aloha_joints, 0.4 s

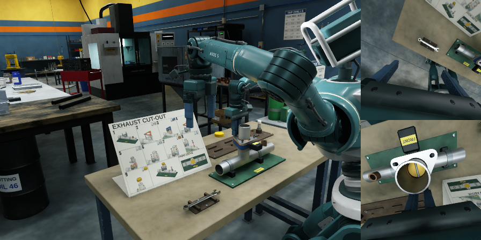R joints 109 20 -105 99 -73 80 90, 425 -34 157, 0 0 -100, 25 97 0, 14. L joints -5 121 26 106 126 -99 27, 352 370 335, 0 0 -100, 0 -100 0, 110. Torso joints 376. Base. Camera -59 1002 554, 59 -76 -28, -80 -60 -4
[-0.080, 2.115, 0.450, 1.845, 2.195, -1.720, 0.472, 1.00, 1.902, 0.344, -1.827, 1.733, -1.280, 1.390, 1.577, 0.13, 0.376, 0.000, 0.000, 0.000]

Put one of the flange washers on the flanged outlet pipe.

[-0.080, 2.115, 0.450, 1.845, 2.195, -1.720, 0.472, 1.00, 1.891, 0.343, -1.836, 1.737, -1.292, 1.378, 1.581, 0.11, 0.376, 0.000, 0.000, 0.000]
